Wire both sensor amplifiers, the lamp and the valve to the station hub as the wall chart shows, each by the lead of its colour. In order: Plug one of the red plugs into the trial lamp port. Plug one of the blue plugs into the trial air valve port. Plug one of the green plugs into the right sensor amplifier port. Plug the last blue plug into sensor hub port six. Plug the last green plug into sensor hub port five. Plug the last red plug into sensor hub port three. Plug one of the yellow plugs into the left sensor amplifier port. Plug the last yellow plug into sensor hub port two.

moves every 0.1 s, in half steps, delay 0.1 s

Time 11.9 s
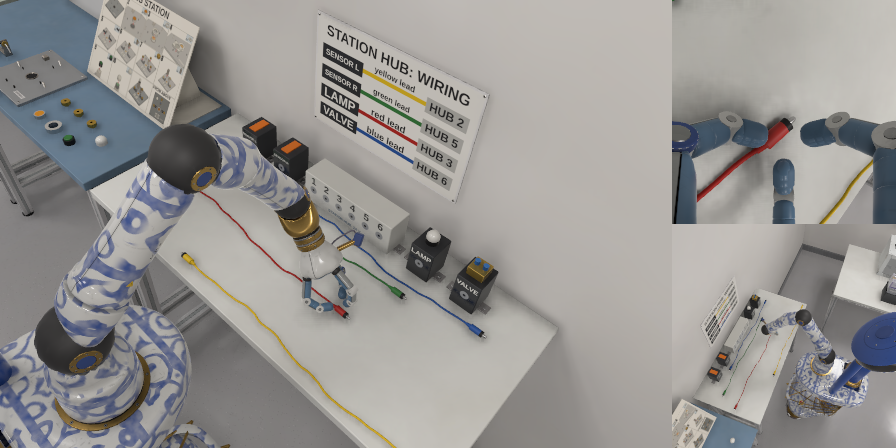C547 R515736410543581461472471408029t500477632i520511633m480511633e454625392

R502510497500502500500
R501510498
R501510498
R501508498
R501506498
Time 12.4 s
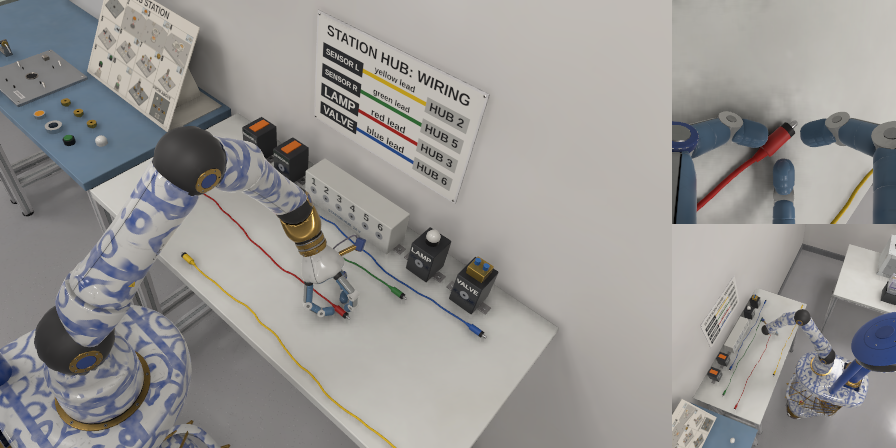C547 R516739410543581461472471409029t500477632i520511633m480511633e456626393

R500506500
R500506500
R500506500
R500508500
R500508500
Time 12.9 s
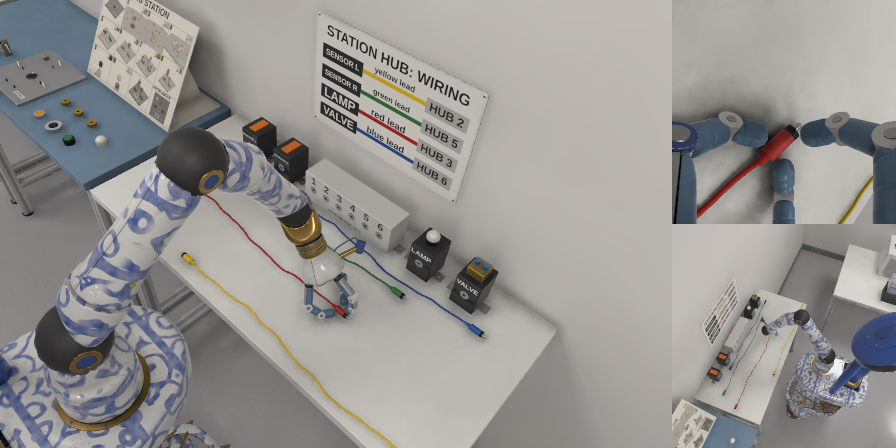C547 R516741410543581461472471409029t500477632i520511633m480511633e456627394

R500506500
R500500500
Rt500499501
hold
Rt500499501
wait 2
R500500500
hold
Rt500499501
hold
Rt500499500
R500500500
Rt500503500i497499500m502499500
R498502499t500505500i496498500m504498500
R500506497i496498500
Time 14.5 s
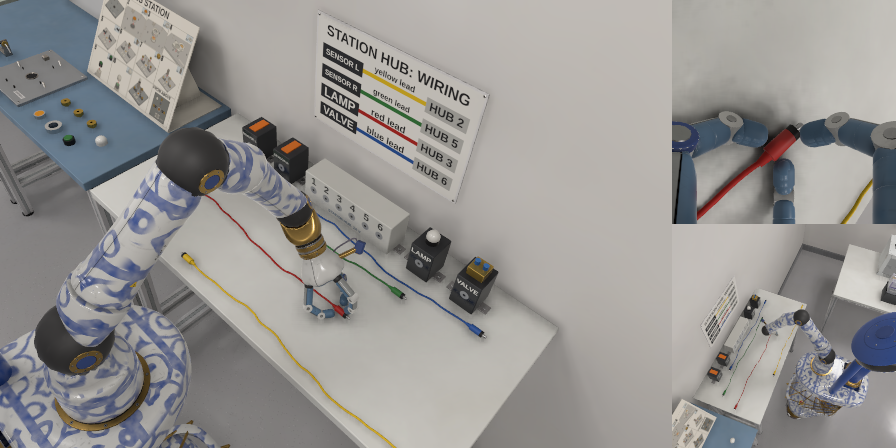C547 R516741410543581461472471409028t500478633i519511633m481511633e457627394

R500506497t500504500i496497500m504497500
R501508498t500503500i496497500m504497500
Rt500504500i496497500m504497500
Rt500504500i495498500m504497500
Rt500501500i498499500m501498500
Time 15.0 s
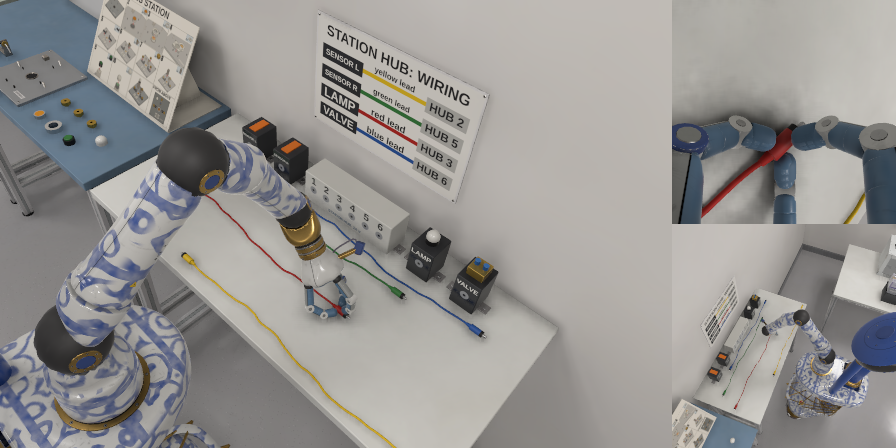C547 R516741410543581461472471408015t500485632i514507633m487508633e457627394

Rt500502498i495497497m504497497
hold
hold
R501498498
R501490498
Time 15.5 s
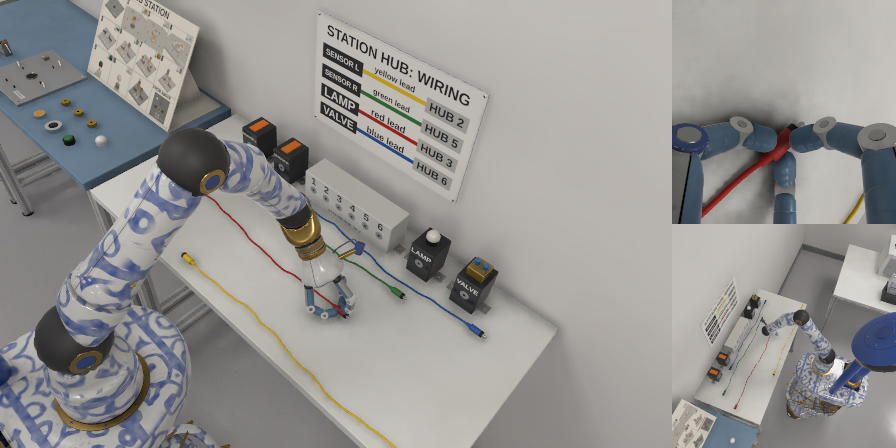C547 R516741409543581461472471409012t500485632i512506631m488508632e457628394

R501482498i498499499
R500478500t500504498i498499500m505495496
R500474500t500505498i498499500m506495496
R500470500t500505497i497499499m507494495
R500480500t500506496
